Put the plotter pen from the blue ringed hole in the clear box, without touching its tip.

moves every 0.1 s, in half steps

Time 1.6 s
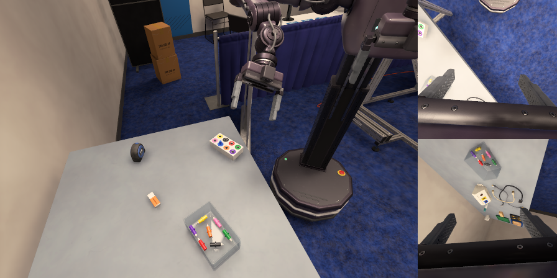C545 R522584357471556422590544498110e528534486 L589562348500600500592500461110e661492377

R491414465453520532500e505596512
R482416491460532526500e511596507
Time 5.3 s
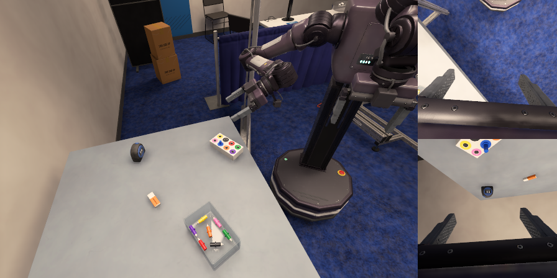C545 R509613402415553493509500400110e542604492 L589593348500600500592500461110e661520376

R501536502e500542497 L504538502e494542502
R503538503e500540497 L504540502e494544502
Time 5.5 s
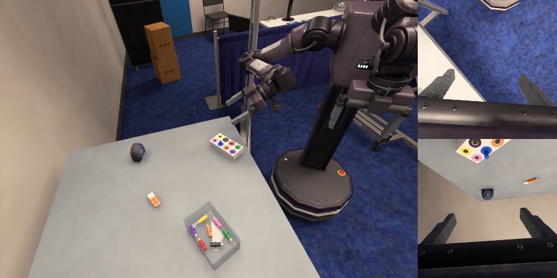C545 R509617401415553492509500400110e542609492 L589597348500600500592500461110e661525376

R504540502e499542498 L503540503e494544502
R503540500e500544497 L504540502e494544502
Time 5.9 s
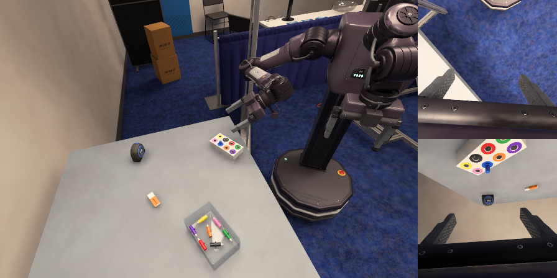C545 R509627402415553493509500400110e542618492 L589606348500600500592500461110e661534376

R504538502e500544497 L503540503e494544502
R503538500e500544497 L504538502e494544502
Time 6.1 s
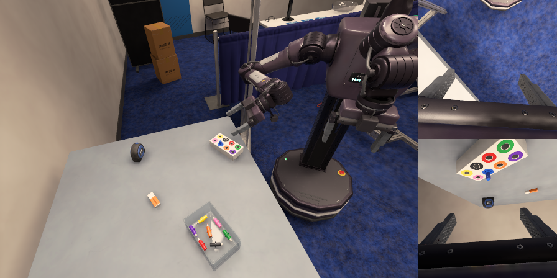C545 R509631402415553493509500400110e542622492 L589611348500600500592500461110e661538376

R501538502e500542497 L504538502e494544502
R501536502e500542497 L504538502e494544502
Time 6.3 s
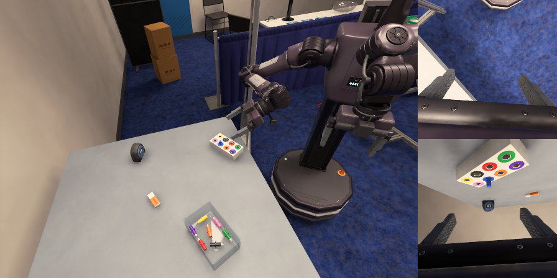C545 R509635402415553493509500400110e542627492 L589615348500600500592500461110e661543376

R504532502e500546494 L504534502e494542505
R504524502e502546493 L503524500e492536509
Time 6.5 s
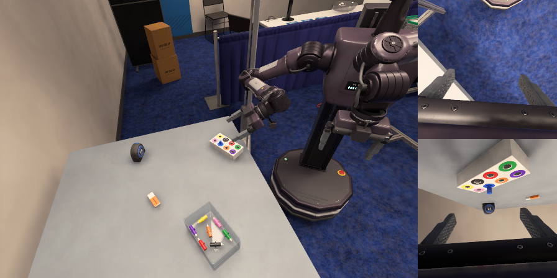C545 R509639402416553493509500400110e542631492 L589619348500600500592500461110e661547376

R501512502e500528494 L503512500e492522509
R501502502
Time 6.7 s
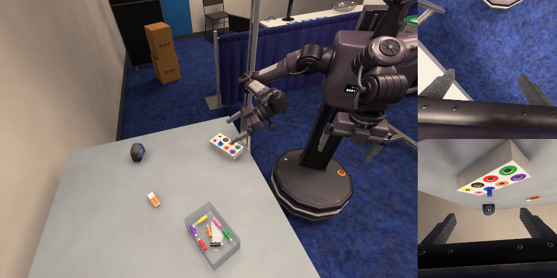C545 R509640402416553493509500400110e542635492 L589620348500600500592500461110e661549377

hold
hold
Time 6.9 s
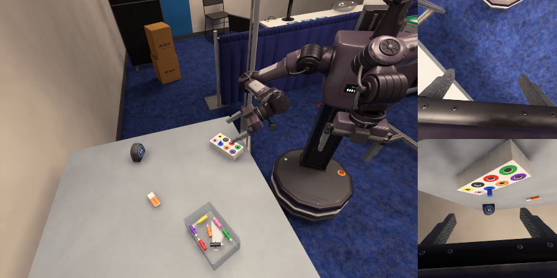C545 R509640402415553492509500400110e542635492 L589619348500600500592500461110e661549377

hold
hold
R490510495498500504460 L503500503
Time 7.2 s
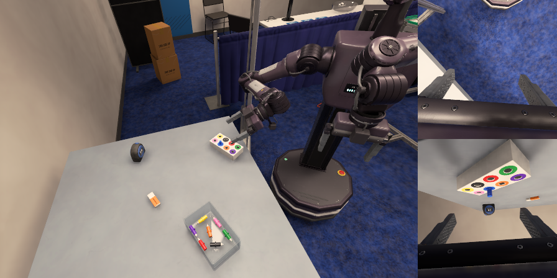C545 R509640402415553493509500400110e542635492 L589620348500600500592500461110e661549377

R479522491498500510460
R471532491499500514460
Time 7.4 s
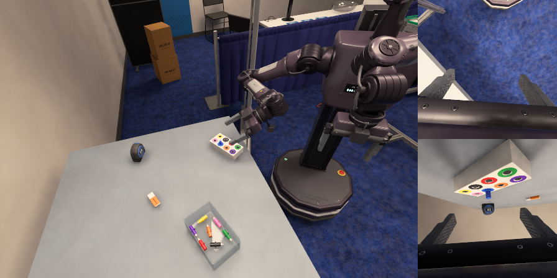C545 R506642400414550492509500400110e540631493 L589620348500600500592500461110e661549377

R467536492499500514500
R469534495499500511460
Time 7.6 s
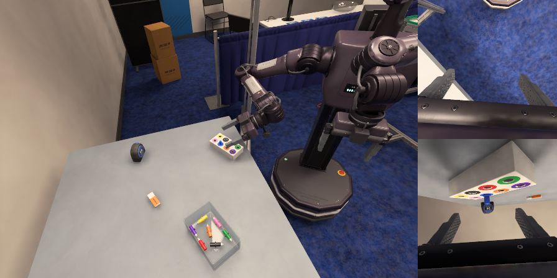C545 R502647399411545492509500400088e536623493 L589620348500600500592500461110e661549377

R476530497500500506460
R484522500500500503460
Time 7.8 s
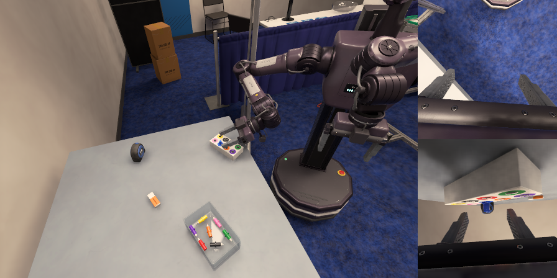C545 R499650399410543492508500400059e534619492 L589620348500600500592500461110e661549377

R490514501500500500467
hold
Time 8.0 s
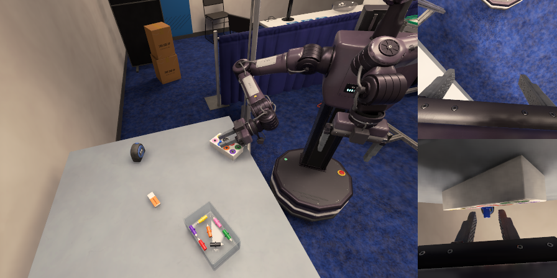C545 R498652399410542493508500400030e534618492 L589620348500600500592500461110e661549377

R501502502 L504500502
hold
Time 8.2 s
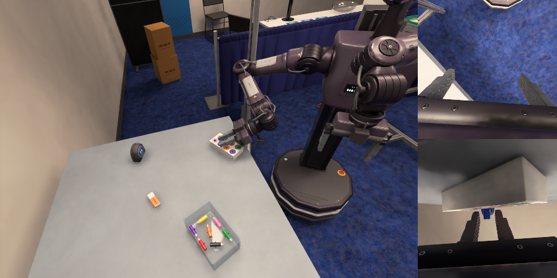C545 R498653399410543493508500400026e534619492 L589620348500600500592500461110e661549377

R504498502500500500474
hold
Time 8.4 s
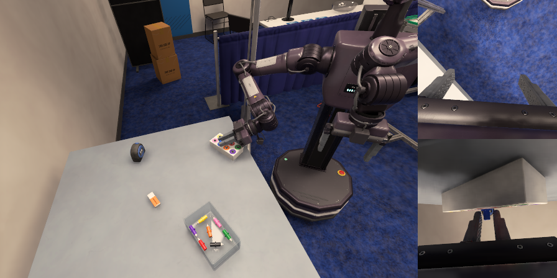C545 R498653399410543493508500400012e534619492 L589620348500600500592500461110e661549377

hold
R501498502
hold
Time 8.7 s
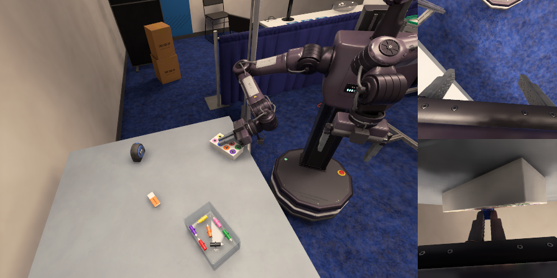C545 R498653399410543493508500400010e534619492 L589620348500600500592500461110e661549377

hold
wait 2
R503496503
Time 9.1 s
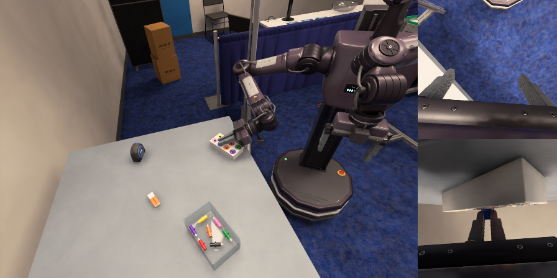C545 R498653399410543493508500400010e534619492 L589620348500600500592500461110e661549377

hold
R504496502
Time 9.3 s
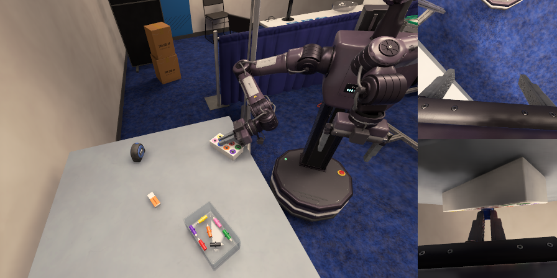C545 R498652399410543493508500400010e534619492 L589620348500600500592500461110e661549377

hold
hold
R503498503
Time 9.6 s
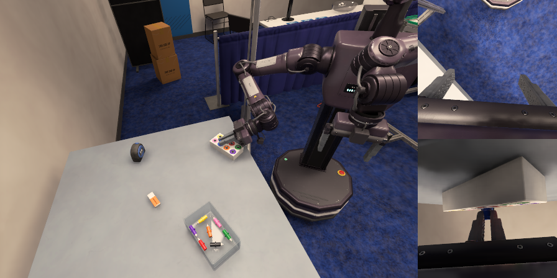C545 R498652399410543493508500400010e534619492 L589620348500600500592500461110e661549377

R503490503
R503476503
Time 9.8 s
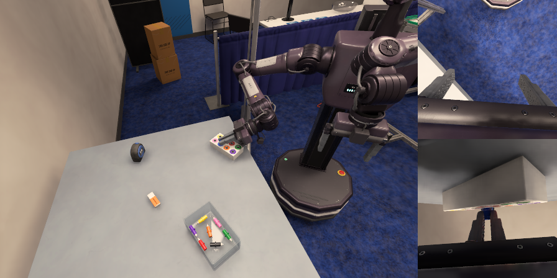C545 R498652399410543492508500400010e534619492 L589620348500600500592500461110e661549377

R502460499496500498500
R500444494492502496500
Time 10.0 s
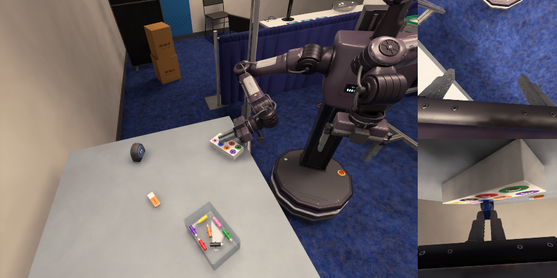C545 R498648399410543492509499400010e536622493 L589620348500600500592500461110e661549377

R496440483485504492500
R490448461477506485500
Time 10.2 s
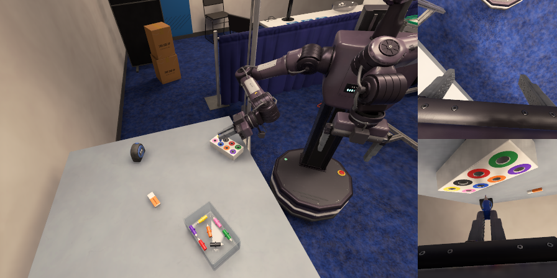C545 R497641397412546491507494400010e538629491 L589620348500600500592500461110e661549377

R488460442472506482500
R486470431470506481500
